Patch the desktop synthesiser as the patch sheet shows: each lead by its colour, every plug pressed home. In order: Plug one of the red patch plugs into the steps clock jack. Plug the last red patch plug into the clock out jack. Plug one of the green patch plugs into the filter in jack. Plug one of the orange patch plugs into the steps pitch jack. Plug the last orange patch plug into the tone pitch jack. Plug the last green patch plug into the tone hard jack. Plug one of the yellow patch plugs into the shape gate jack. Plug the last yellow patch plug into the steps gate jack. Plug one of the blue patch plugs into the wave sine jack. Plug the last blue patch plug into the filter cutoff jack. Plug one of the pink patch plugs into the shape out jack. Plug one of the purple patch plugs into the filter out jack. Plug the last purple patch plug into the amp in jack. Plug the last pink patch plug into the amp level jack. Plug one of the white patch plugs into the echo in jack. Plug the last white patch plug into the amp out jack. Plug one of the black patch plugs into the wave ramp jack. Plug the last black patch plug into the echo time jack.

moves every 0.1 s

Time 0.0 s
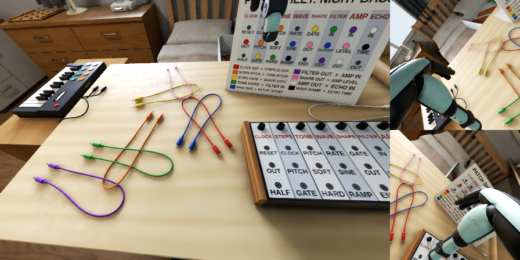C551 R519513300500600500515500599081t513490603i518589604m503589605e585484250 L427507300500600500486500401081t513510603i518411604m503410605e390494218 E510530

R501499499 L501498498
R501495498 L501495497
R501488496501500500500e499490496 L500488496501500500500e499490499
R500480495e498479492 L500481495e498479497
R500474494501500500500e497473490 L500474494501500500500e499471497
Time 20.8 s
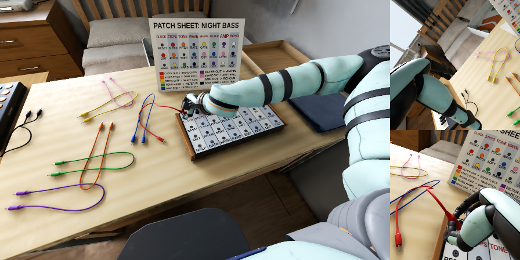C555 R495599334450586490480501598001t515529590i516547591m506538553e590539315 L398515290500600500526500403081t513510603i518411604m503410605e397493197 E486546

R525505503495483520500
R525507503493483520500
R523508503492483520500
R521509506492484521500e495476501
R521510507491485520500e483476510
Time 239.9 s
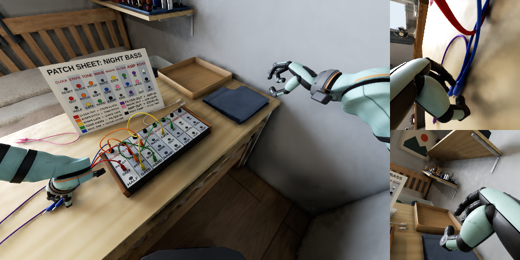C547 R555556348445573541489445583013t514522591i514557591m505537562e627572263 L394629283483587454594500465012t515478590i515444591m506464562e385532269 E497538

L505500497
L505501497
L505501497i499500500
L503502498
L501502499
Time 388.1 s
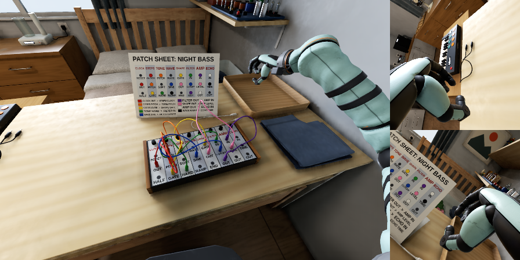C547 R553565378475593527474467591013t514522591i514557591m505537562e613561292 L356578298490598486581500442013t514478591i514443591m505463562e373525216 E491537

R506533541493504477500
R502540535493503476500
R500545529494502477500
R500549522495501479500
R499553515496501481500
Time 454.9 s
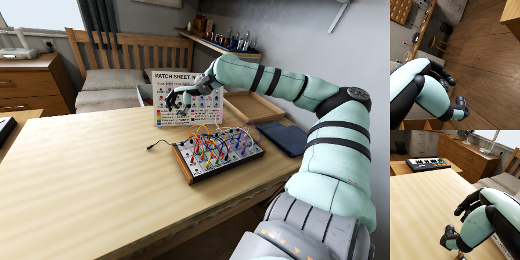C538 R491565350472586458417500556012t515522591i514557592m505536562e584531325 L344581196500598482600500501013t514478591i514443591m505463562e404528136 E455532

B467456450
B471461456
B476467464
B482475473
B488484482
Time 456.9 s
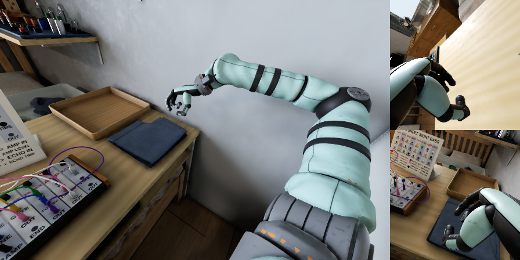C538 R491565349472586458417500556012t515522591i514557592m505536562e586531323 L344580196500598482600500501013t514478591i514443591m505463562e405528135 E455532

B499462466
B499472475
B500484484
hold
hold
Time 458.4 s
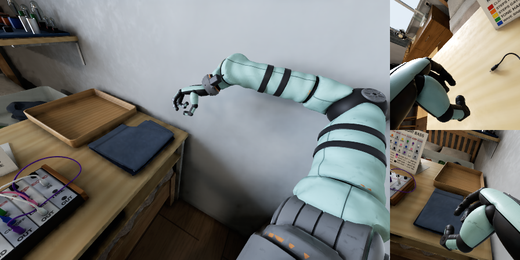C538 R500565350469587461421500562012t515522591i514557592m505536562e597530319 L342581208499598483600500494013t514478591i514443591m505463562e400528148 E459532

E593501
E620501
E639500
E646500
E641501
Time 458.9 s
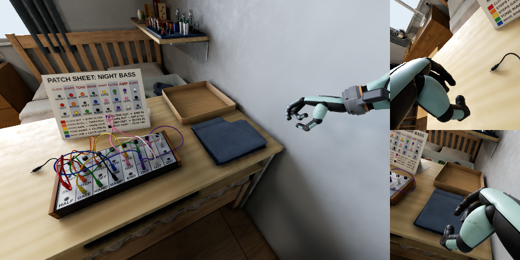C542 R578564324451587489478500598012t515522591i514557592m505536562e633530238 L366580314488598487573500432013t514478591i514443591m505463562e372527231 E499532

E624501
E598501
E564500
hold
hold
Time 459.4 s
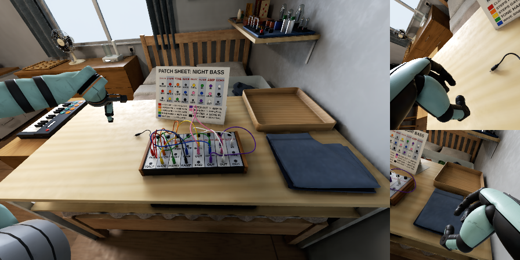C541 R611564285451587510521500598012t515522591i514557592m505536562e626530184 L413580363484598493539500408013t514478591i514443591m505463562e385527284 E523532

hold
hold
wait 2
L500500500
L499508505500502501500
L499517512500505502500
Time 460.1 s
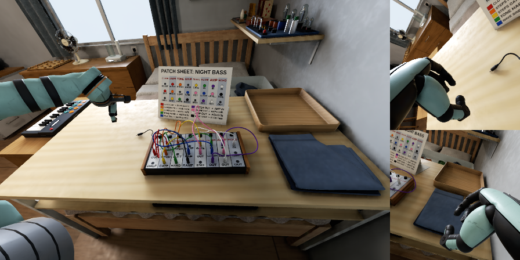C541 R611565284451587510521500598012t515522591i514557592m505536562e625530183 L414582365483598493537500407013t514478591i514443591m505463562e386527286 E524532

L500528520500507502500
L499537525500509503500
L498541528500510503500e518507527
L498542528500510503500
L499542527500511503500
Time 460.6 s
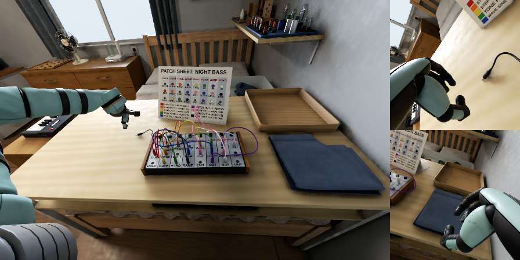C541 R611565284451587510521500598012t515522591i514557592m505536562e625530183 L413603379476597494522500402012t514478591i514443591m505463562e395528299 E524532

L499539527500511503500
L499535524501509503500
L499529519501507502500
L499521514501506502500
L500513510501504501500
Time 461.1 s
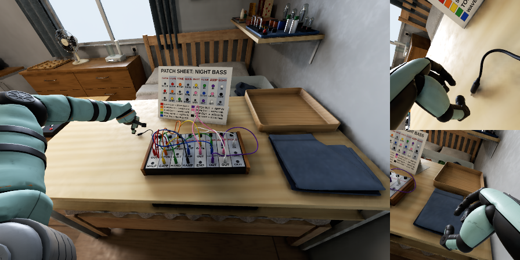C541 R611564284451587510521500598012t515522591i514557592m505536562e625530182 L412621391471596497506499400012t514478591i514443591m505463562e405537310 E524532

L500506505501502500500
hold
hold
hold
L501501498500501500500
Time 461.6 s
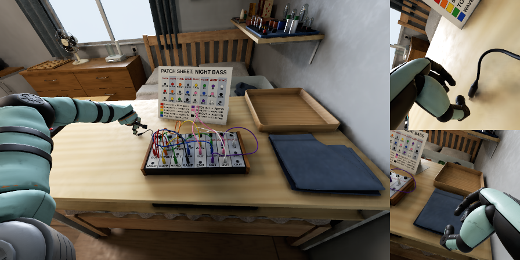C541 R611564284451587510521500598012t515522591i514557592m505536562e625530183 L412623393471596499504500400012t514478591i514443591m505463562e406539312 E524532

L503503498500502500500
L503506498501502499500
L503508498
L502509499500501500500
L501509499
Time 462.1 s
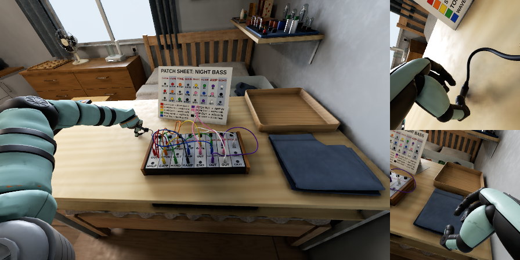C541 R611564284451587510521500598012t515522591i514557592m505536562e625530183 L414628393471596500501500400012t514478591i514443591m505463562e407541313 E524532

L500507499
L500505499
L500503499
L499501499
hold
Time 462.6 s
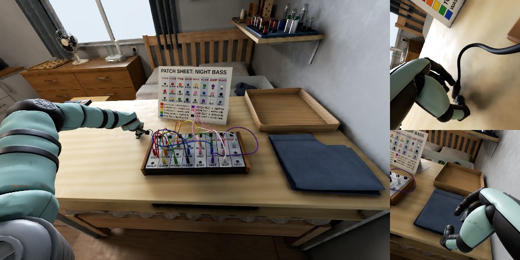C541 R611564284451587510521500598012t515522591i514557592m505536562e625530182 L414631393471596500501500400012t514478591i514443591m505463562e407543313 E524532

L500498499
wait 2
Lt500498500i500502501
Lt500496500i500504501
Li500505500
Lt500497500i501506500
Lt500498500i501506500
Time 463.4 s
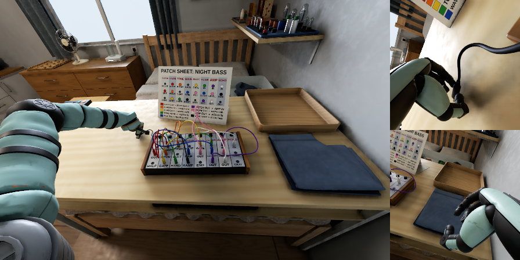C541 R611564284451587510521500598012t515522591i514557592m505536562e625530182 L414631393471596500501500400007t514475591i515448592m505463562e407543313 E524532

Lt500498500i501505500
Lt500498500i500506500
Lt500499499i500504498
Lt501491494i502510493m500500498
Lt502484490i503515488m500500497
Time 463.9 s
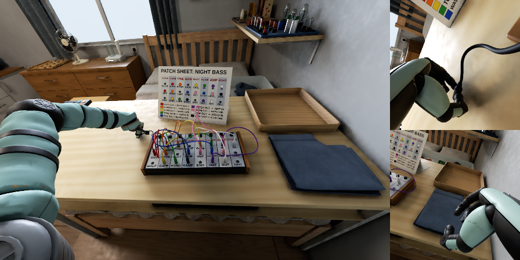C541 R611564284451587510521500598012t515522591i514557592m505536562e625530182 L414631393471596500501500400003t514473590i515453592m505463562e407543313 E524532

Lt503482489i504516488
Lt503480489i504518487m500500497
hold
Lm500500497
hold
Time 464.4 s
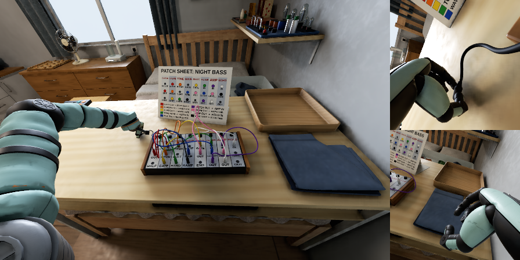C541 R611564284451587510521500598012t515522591i514557592m505536562e625530182 L414631393471596500501500400002t515473591i516453592m505463557e407543313 E524532

hold
L500486499t502480488m500500498
L501470498
L501454497500500498500
L503443496500499496500m500500498
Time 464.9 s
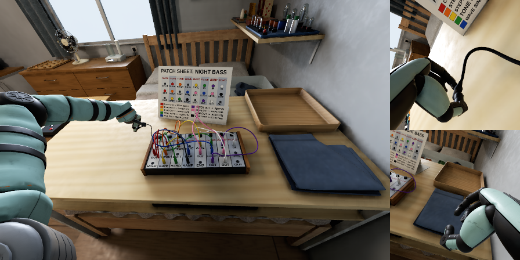C541 R611564284451587510521500598012t515522591i514557592m505536562e625530182 L414616392473596500501501400002t515473591i516453592m505463555e404537310 E524532

L509440495500494494500
L515441494500489491500
L524445491500487488500
L532450489501485487500e502481494
L538456488502482486500
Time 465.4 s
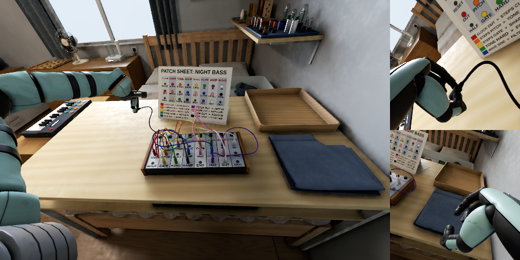C541 R611565284451587510521500598012t515522591i514557592m505536562e625530183 L428587388493600499524501403000t513471590i516454592m505463553e400526303 E524532

L544460486504481485500
L547465484505480485500
L549470482506479485500
L552475480508478485500
L554479479510477485500
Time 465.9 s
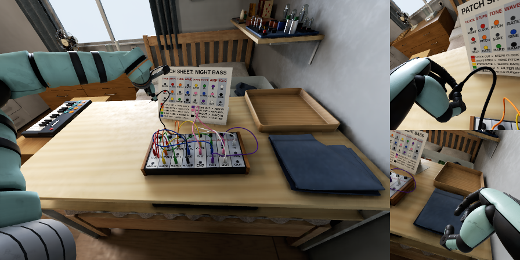C541 R611565284451587510521500598012t515522591i514557592m505536562e625530183 L456571380519597516560501420000t513471590i516454592m505463553e405519304 E524532

L555485478511477486500
L555490477512477487500t504483490m500499499e537486515
L555493476514478488500
L556496475515478489500
L556501474515477490500
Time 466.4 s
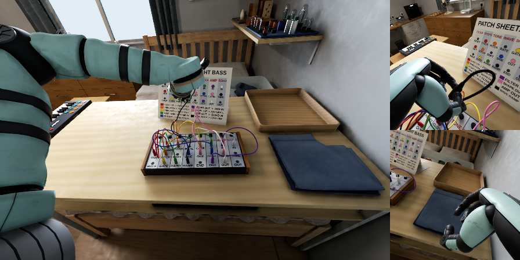C541 R611565284451587510521500598012t515522591i514557592m505536562e625530183 L488567369526582551589501454001t513471590i516454592m505462552e427512312 E524532

L555504473515478492500
L554508471515479494500e583495500
L553512469515480495500e586501492
L551517468515481497500e586510484
L548522469514483498500e581519478
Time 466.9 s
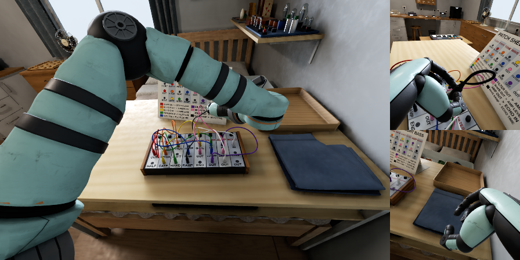C541 R611565284451587510521500598012t515522591i514557592m505536562e625530183 L517573354506561579600501492001t513471590i516454592m505462552e471511311 E524532

L543530473512485499500e574534477
L537539478511487500500e564549478
L525549487508490500500
L514555496505494500500
L506550502503498500500
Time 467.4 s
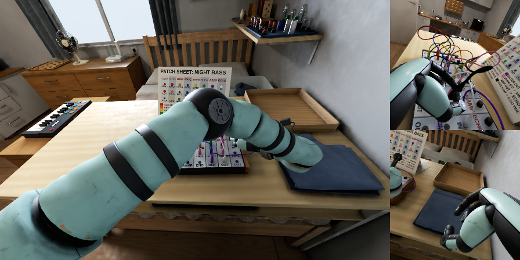C541 R611565284451587510521500598012t515522591i514557592m505536562e624530183 L533599348488547587599501514001t514471590i516454592m505462552e502537302 E524532

L501541504
L498530504
L498521503
L498511502
hold
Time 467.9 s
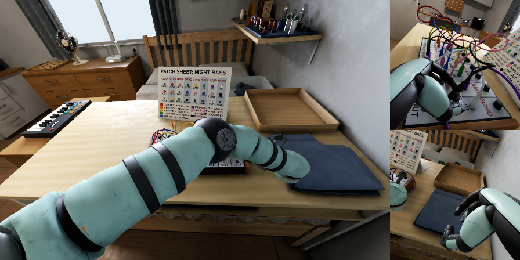C541 R611565284451586511521500598012t515522591i514557592m505536562e624530183 L533612349488546588599501513001t514471590i516454592m505462552e504552301 E524532

hold
Lt505483491i504518486
hold
hold
hold
